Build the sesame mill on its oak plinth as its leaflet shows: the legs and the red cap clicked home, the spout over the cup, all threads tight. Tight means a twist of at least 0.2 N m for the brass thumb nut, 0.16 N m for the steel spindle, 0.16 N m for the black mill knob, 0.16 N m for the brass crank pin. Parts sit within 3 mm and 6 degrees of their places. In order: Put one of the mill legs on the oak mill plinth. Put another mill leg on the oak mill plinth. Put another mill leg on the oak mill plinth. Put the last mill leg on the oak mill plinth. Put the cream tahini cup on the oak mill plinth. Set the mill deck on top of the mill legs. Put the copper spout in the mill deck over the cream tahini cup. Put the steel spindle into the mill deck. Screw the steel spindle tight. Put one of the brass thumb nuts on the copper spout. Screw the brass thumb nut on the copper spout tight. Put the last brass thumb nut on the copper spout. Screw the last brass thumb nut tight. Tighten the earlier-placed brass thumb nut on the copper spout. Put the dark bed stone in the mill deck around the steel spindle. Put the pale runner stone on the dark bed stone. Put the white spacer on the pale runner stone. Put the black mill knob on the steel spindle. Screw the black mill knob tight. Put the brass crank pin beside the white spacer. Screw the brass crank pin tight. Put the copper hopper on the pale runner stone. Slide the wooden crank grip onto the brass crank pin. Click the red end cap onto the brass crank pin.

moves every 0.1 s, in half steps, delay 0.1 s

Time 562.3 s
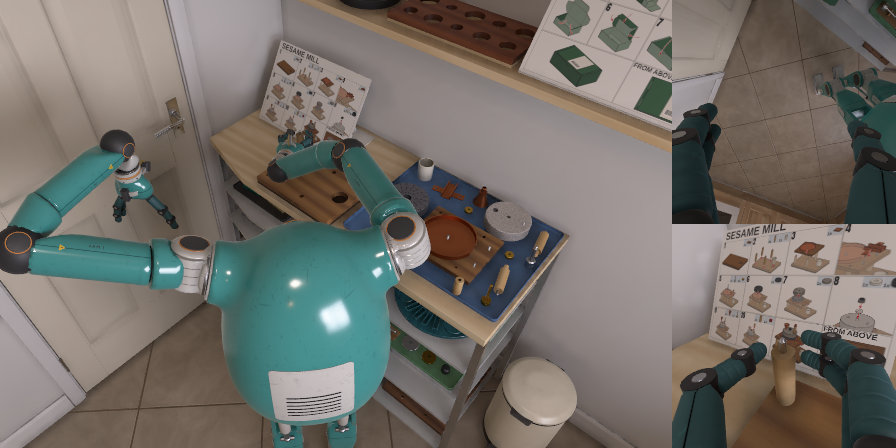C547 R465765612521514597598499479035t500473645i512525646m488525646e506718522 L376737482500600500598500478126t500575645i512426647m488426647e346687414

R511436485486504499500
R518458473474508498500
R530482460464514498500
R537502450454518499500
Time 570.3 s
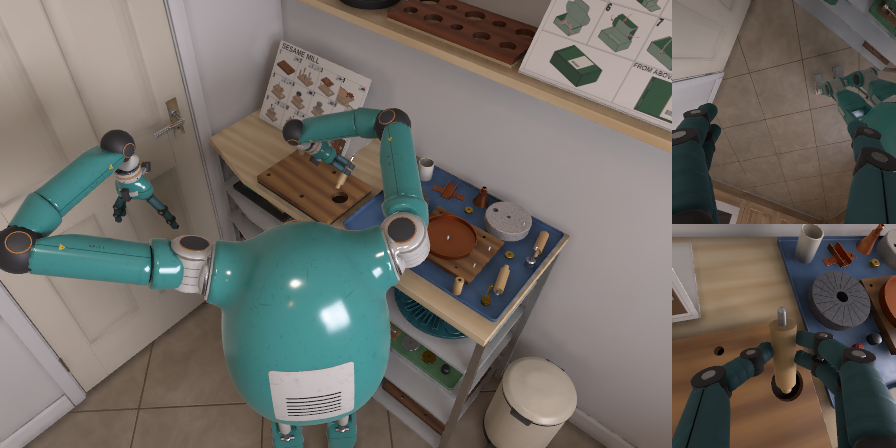C547 R503765568563572529559480421018t500482645i512518646m488517646e531696525 L376737482500600500598500478126t500575645i512426647m488426647e346687414

R475496542542476471500
R475496542544478473500
R475500542545482475500
R476512538543484477500
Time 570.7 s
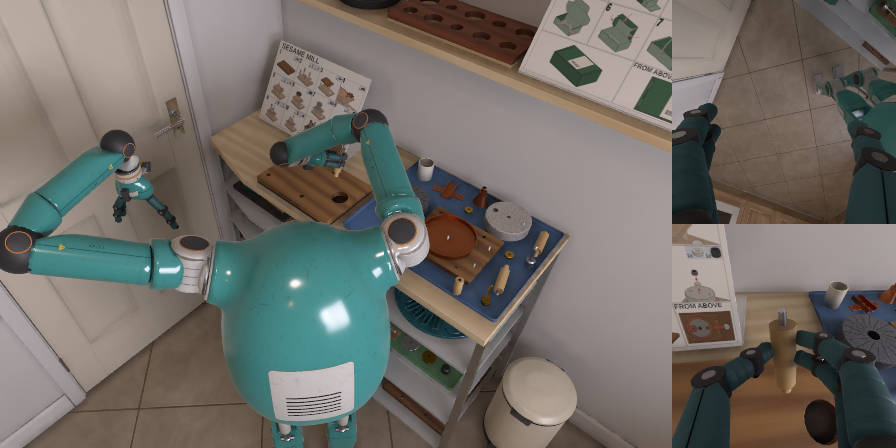C547 R498762578568544559568490428018t500482645i512518646m488517646e517696523 L376737482500600500598500478126t500575645i512426647m488426647e346687414

R480526531537488482500
R485532523525492488500
R493530510514496495500
R498520502506498498500
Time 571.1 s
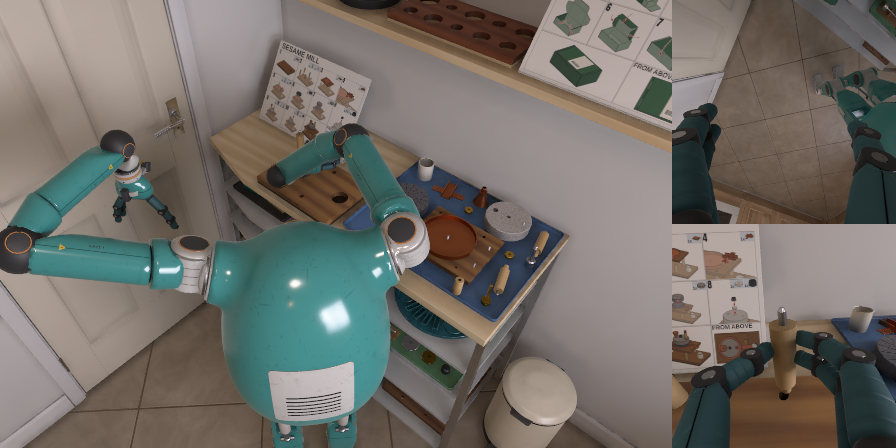C547 R493766586567517573574499433018t500482645i512518646m488517646e507707522 L376737482500600500598500478126t500575645i512426647m488426647e346687414

R498512500
hold
R500500500
hold
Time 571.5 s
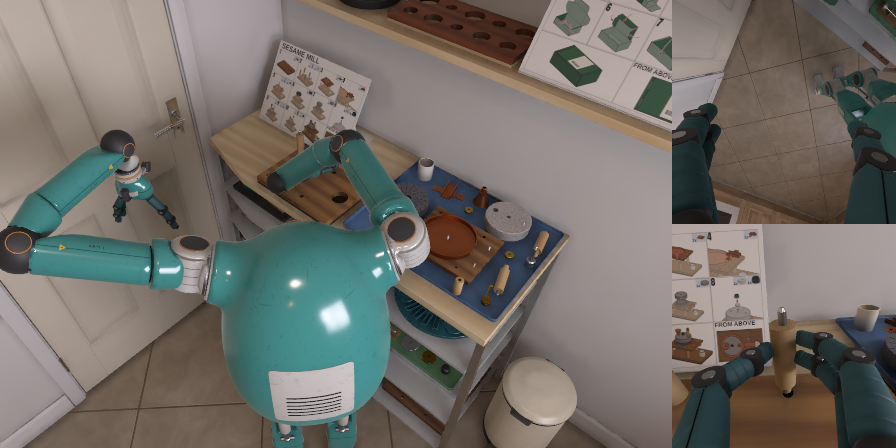C547 R493769586566514574574500433018t500482645i512518646m488517646e505710522 L376737482500600500598500478126t500575645i512426647m488426647e346687414

R502502500
R502506500
R502510500500500498500
R502512500
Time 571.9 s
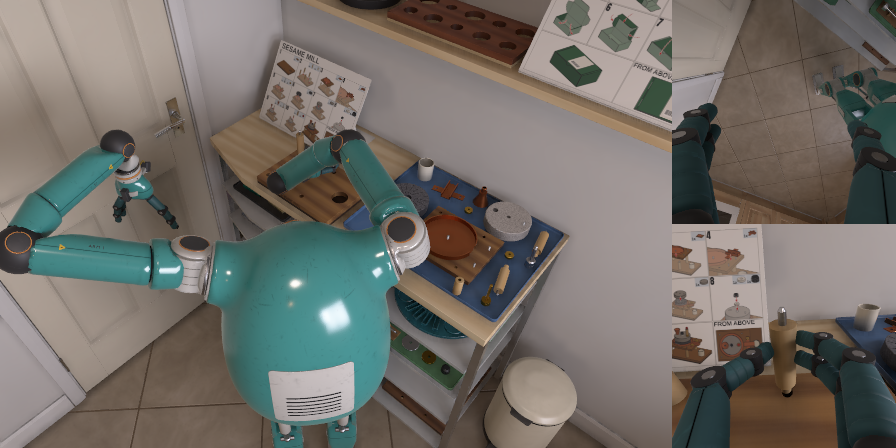C547 R493769586566515574574500433018t500482645i512518646m488517646e505711522 L376737482500600500598500478126t500575645i512426647m488426647e346687414

R502512500
R500510500
R498510500
R498512500
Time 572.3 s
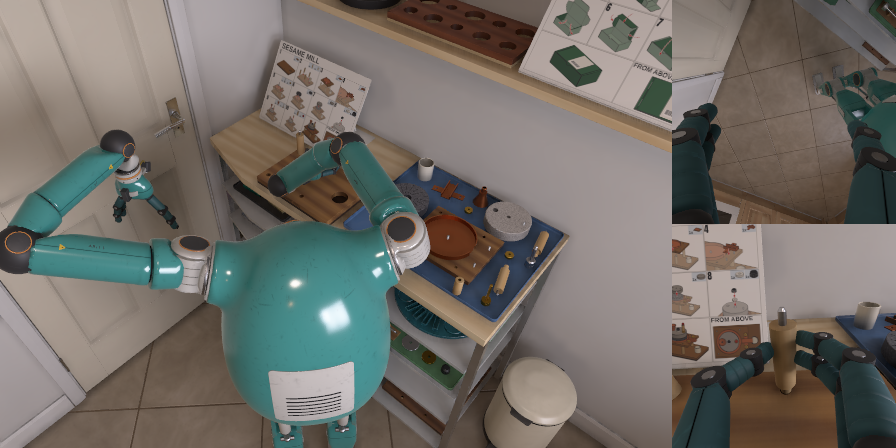C547 R493772586566514574574499433018t500482645i512518646m488517646e505713522 L376737482500600500598500478126t500575645i512426647m488426647e346687414

R500512500
R500512500
R500510500
R500510500
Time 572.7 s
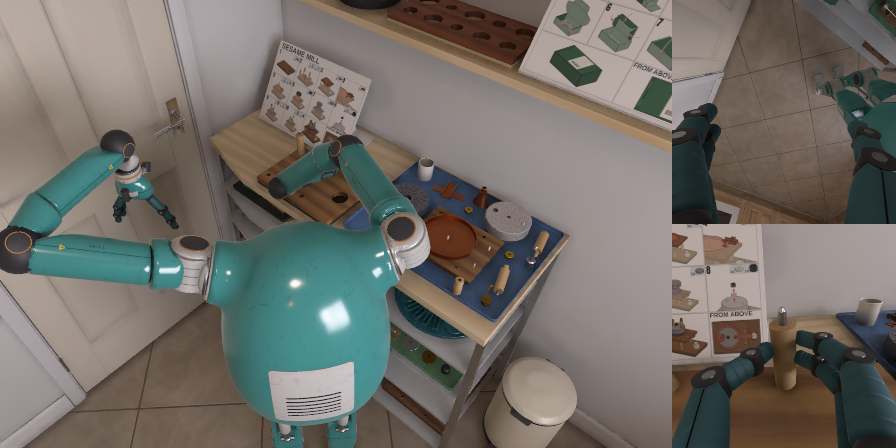C547 R493774586566514574574499433018t500482645i512518646m488517646e505715522 L376737482500600500598500478126t500575645i512426647m488426647e346687414

R500508500
hold
R500500500500500500500
hold
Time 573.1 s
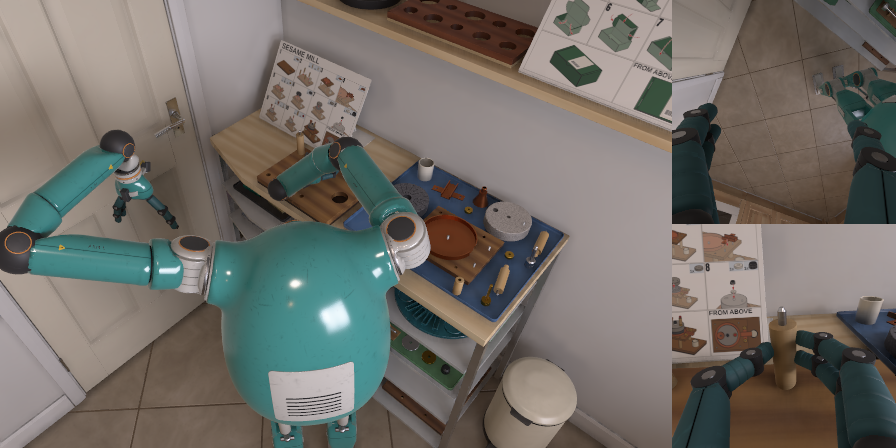C547 R493775586566514574574500433018t500482645i512518646m488517646e504716521 L376737482500600500598500478126t500575645i512426647m488426647e346687414

hold
Rt500527486m500478490
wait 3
R500504500
R500510500
R500514500
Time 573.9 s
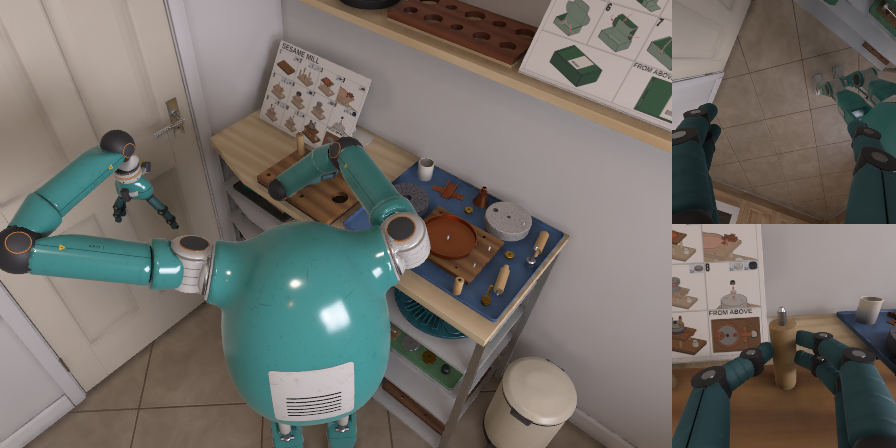C547 R493775586566514574574500433018t500482645i512518646m488517646e504716522 L376737482500600500598500478126t500575645i512426647m488426647e346687414

R500518498
R500520498 L500500502
R500522500
hold
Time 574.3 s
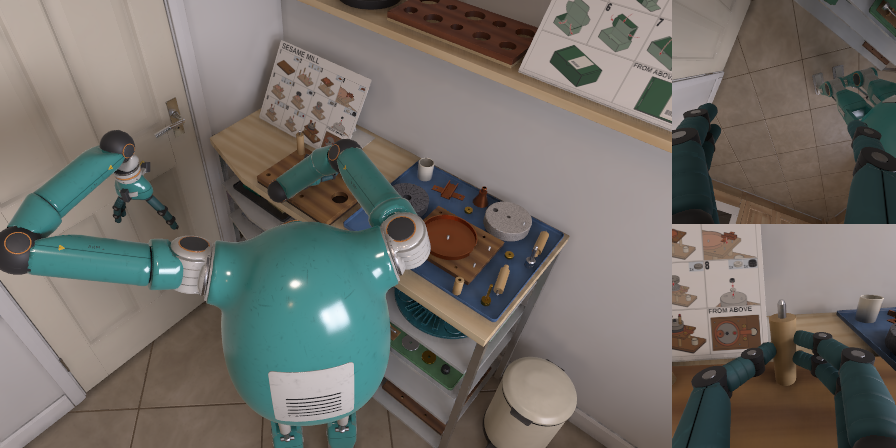C547 R493777586566513574574500433006t500490642i512513645m488513645e504717521 L376737482500600500598500478126t500575645i512426647m488426647e346687414

R504512504t500517491i500484493m500484493
hold
Rt500519491i500483493m500483493
Rt500516493i500485494m500485494
hold
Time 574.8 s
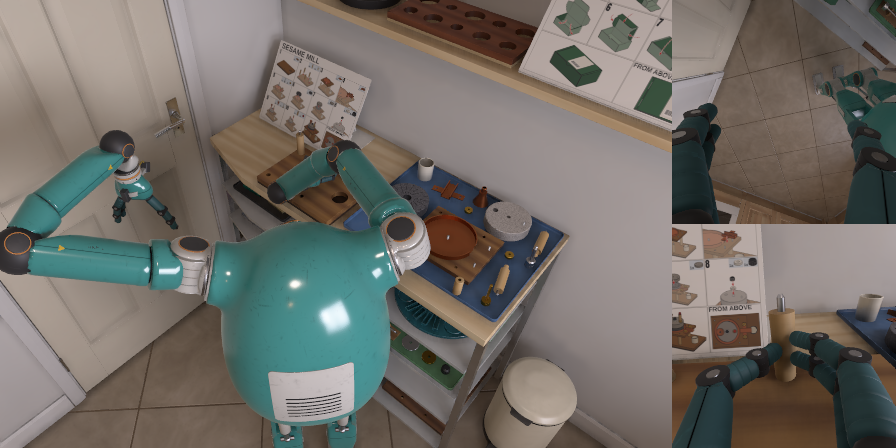C547 R492777586566513574574500433007t500490642i512514645m488514645e503718521 L376737482500600500598500478126t500575645i512426647m488426647e346687414

hold
R506516506t500511495i500488495m500489495
R506522506t500507497i500491497m500492497
R506524506t500503499i500495498m500495498
R506518508t500498501i500498500m500499500
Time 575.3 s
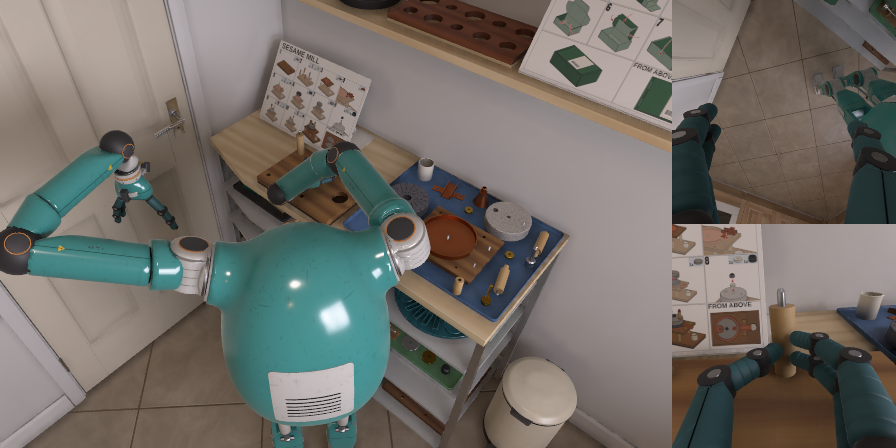C547 R492779585566513574574500433006t500490642i512514645m488513645e503719521 L376737482500600500598500478126t500575645i512426647m488426647e346687414

R508516507t500497502i500499500m500500501
R508516507
R506514506t500499501
R506518506
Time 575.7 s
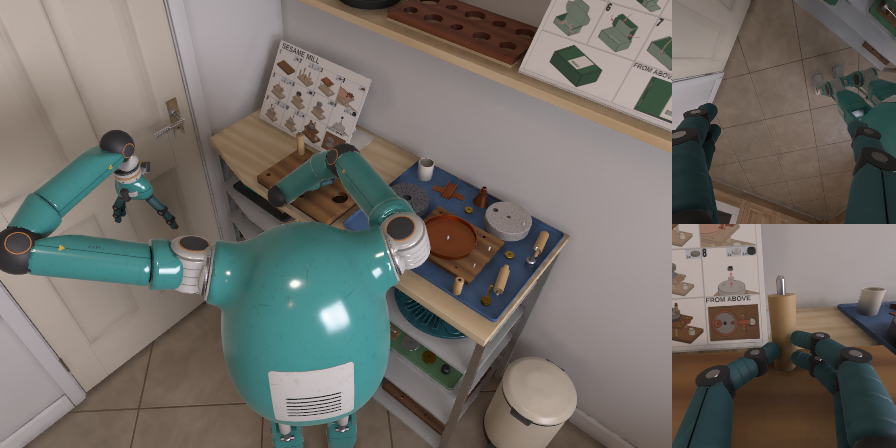C547 R492781585566514574575500433010t500487644i512515646m488515646e503721521 L376737482500600500598500478126t500575645i512426647m488426647e346687414

hold
R506508508
hold
hold
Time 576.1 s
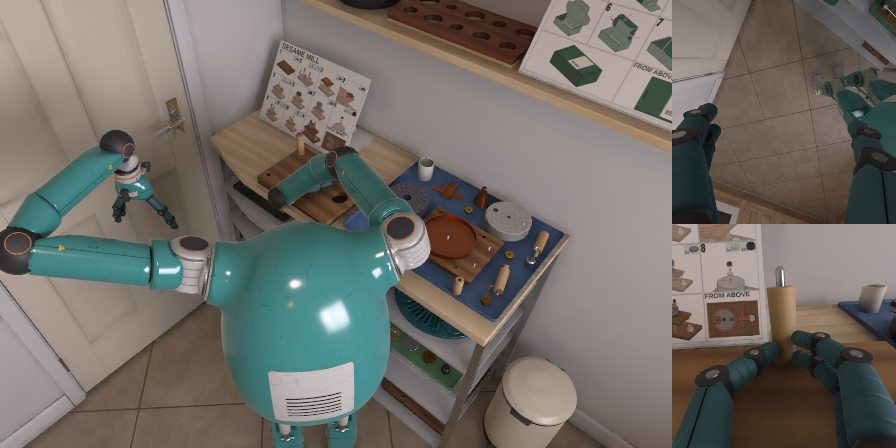C547 R492783585566514574575500433012t500486644i512515646m488515646e502723521 L376737482500600500598500478126t500575645i512426647m488426647e346687414

R508508505
R508512505
R508518505
R506520508t500502499i500499500
R506520508
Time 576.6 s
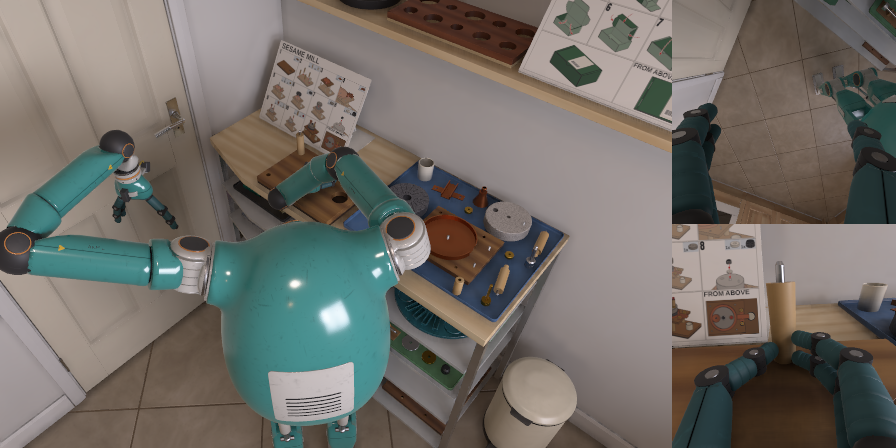C547 R492784585566514574575500433012t500486644i512515646m488515646e502724520 L376737482500600500598500478126t500575645i512426647m488426647e346687414

R508522507
R508526505
R508532505t500501500i500497499m500498499
R508534505
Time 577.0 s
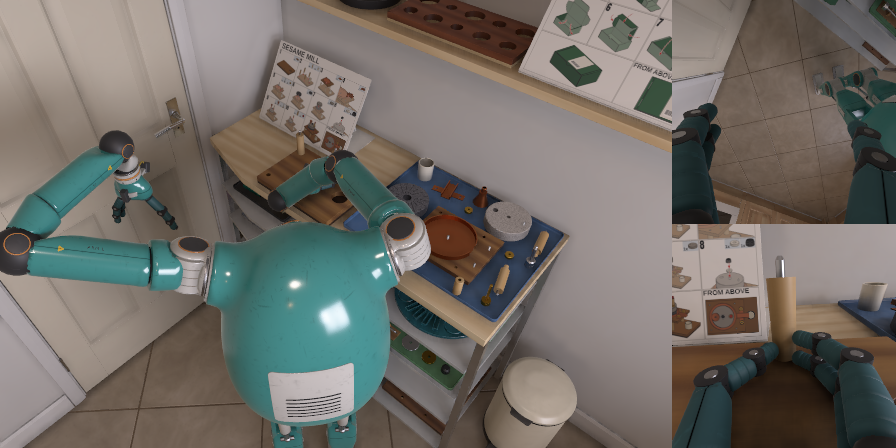C547 R492785585566512574574500433013t500486644i512516646m488515646e502726520 L376737482500600501598500478126t500575645i512426647m488426647e346687414

R508534505
hold
hold
R508530503i500498500m500498500
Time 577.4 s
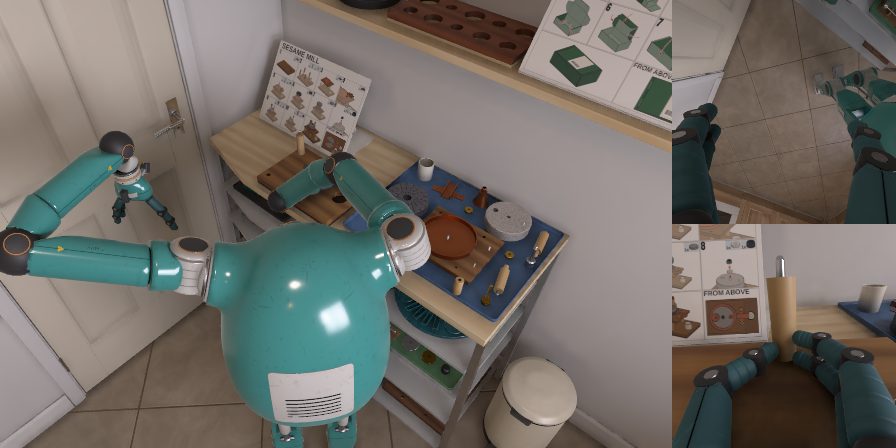C547 R492785586567511574574499433013t500486644i512516646m488516646e501727519 L376737482500600500598500478126t500575645i512426647m488426647e346687414

R506526504t500501500i500499500m500499500
R506520504496500504500t500499500i500501500m500501500
R504516504t500497500i500502500m500502500
R504510502500500502500t500496500i500504500m500504500
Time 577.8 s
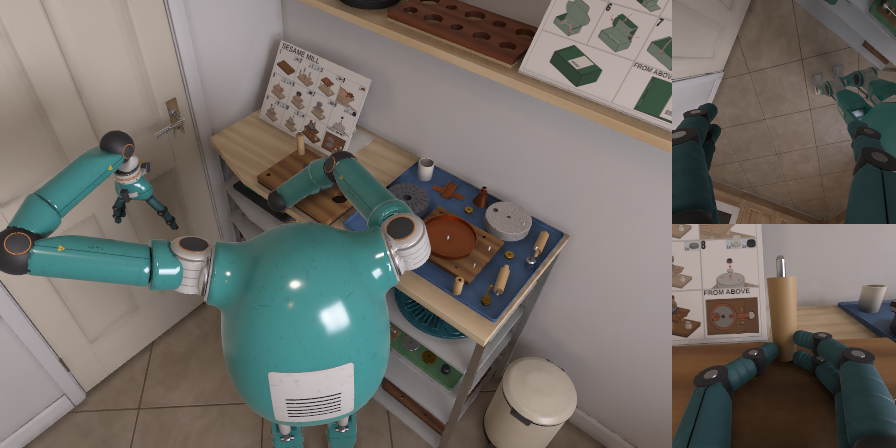C547 R492785586567511574574499433014t500485644i512517646m488516645e501726520 L376737482500600500598500478126t500575645i512426647m488426647e346687414

R504504502t500495500i500504500m500505500
R502498502t500496500i500504500m500506501
R502488502m500507501
R504472504502500500500t500499500i500501500m500506501
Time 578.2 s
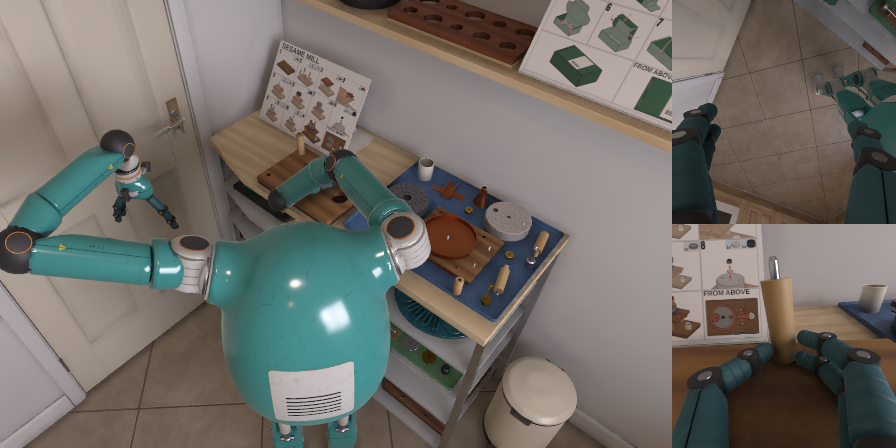C547 R492784586567512574574499433023t500480644i512522646m488520645e502725520 L376737482500600500598500478126t500575645i512426647m488426647e346687414

R506460508t500499500m500502500
R508462507t500498501i500501500
R506468508t500497501m500500501
R504484504
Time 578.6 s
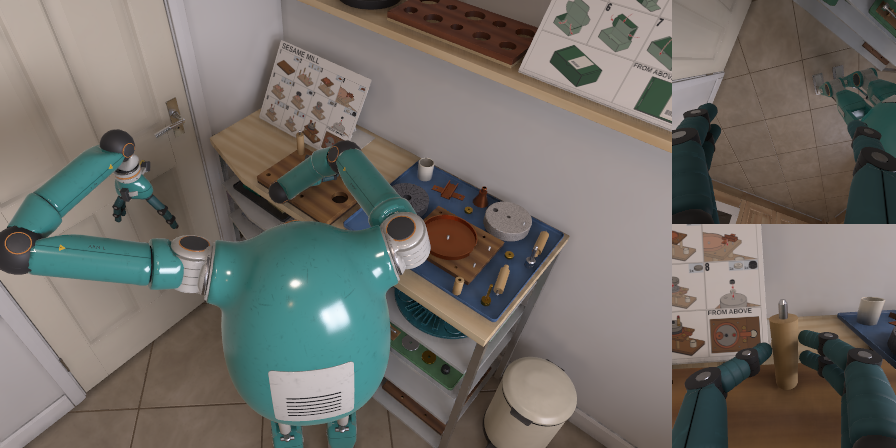C547 R494776587567511574574500433027t500479644i512523646m488523646e503719521 L376737482500600501598500478126t500575645i512426647m488426647e346687414

Rt500497501
Rt500498501
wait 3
R500504500
R500506500
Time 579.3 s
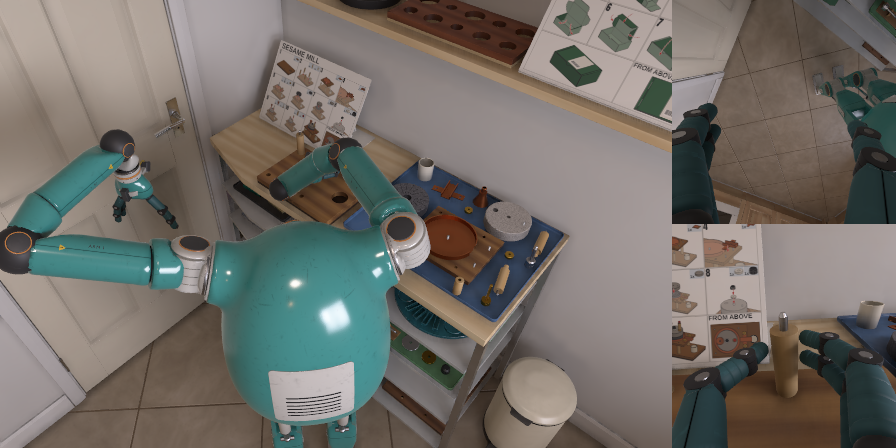C547 R494774588567511574574500433031t500475645i512523646m488524647e504717521 L376737482500600500598500478126t500575645i512426647m488426647e346687414

hold
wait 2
Rt500505500i500496500m500495500
hold
Rt500505500m500495500
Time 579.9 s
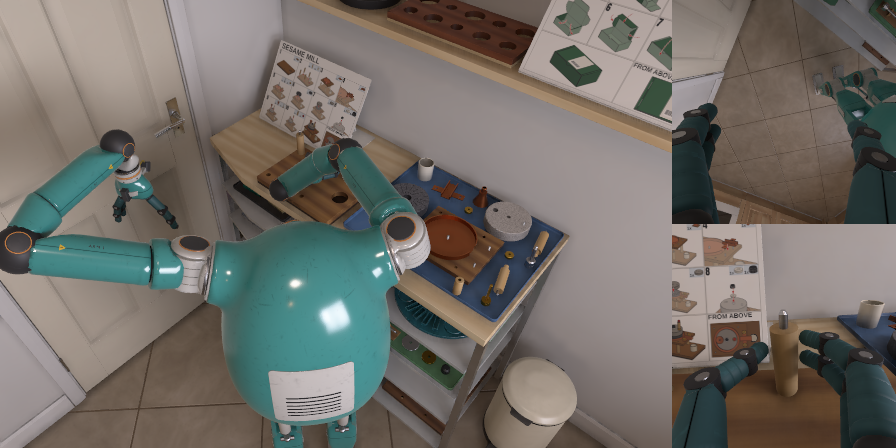C547 R494775588567511574574500433030t500476645i512523646m488523647e504717521 L376737482500600500598500478126t500575645i512426647m488426647e346687414

Rt500505500i500496500m500495500
Rt500500499i500496500m500499500
Rt500501499i500500501m500498499
Rt500512495i500493497m500491496
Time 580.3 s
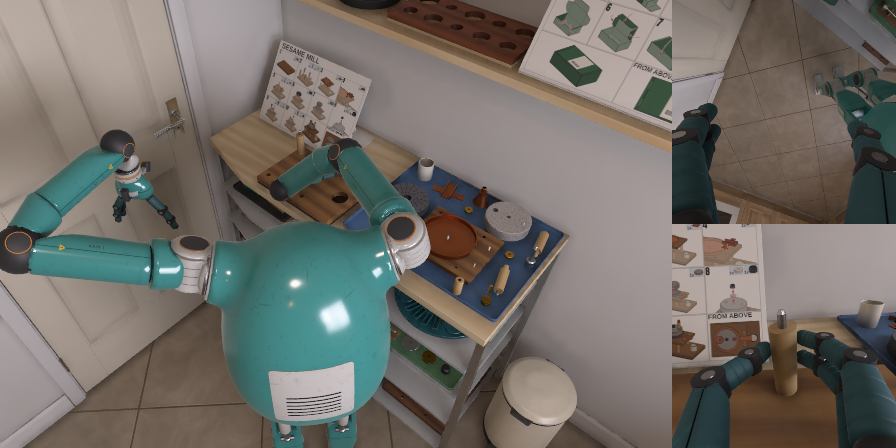C547 R494775588567511574574500433023t500479646i512519647m488519647e504717521 L376737482500600500598500478126t500575645i512426647m488426647e346687414

Rt500523490i500485494m500483493
Rt500530485i500478490m500477490
Rt500528486i500479491
hold
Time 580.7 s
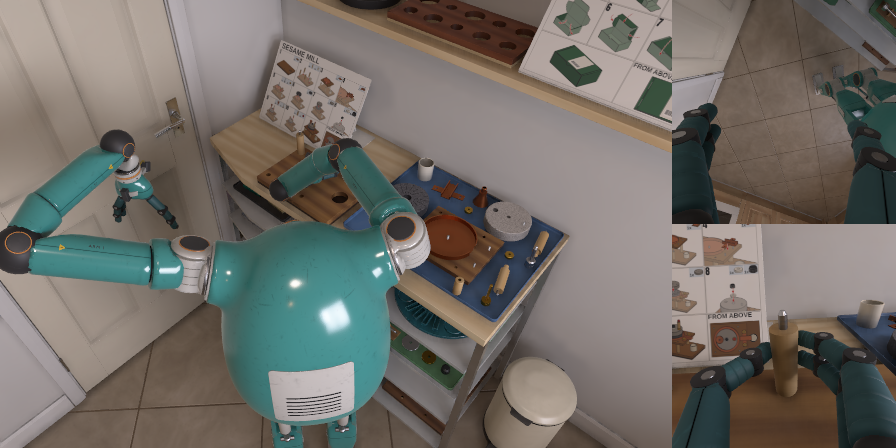C547 R494775588567511574574500433019t500482644i512518646m488518646e504717521 L376737482500600500598500478126t500575645i512426647m488426647e346687414

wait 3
R500500500
hold
hold
R502502500
R502508500
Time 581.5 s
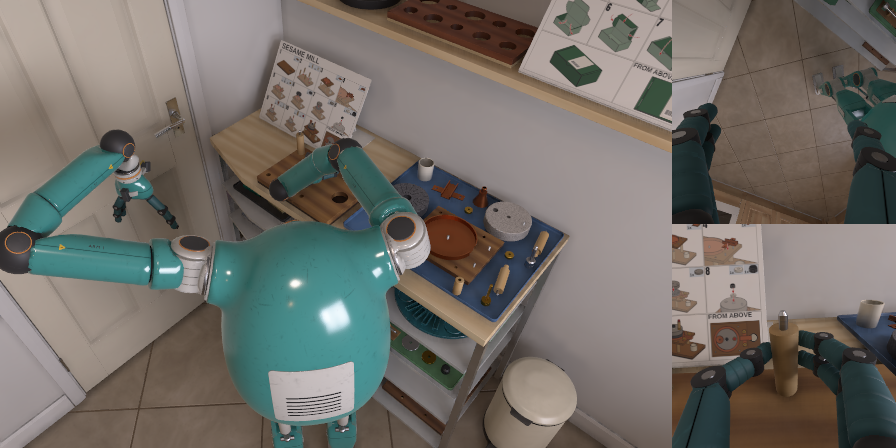C547 R494775588567511574574500433018t500483644i512518646m488518646e504717521 L376737482500600500598500478126t500575645i512426647m488426647e346687414

R500514500
R500518500
R500522500
hold
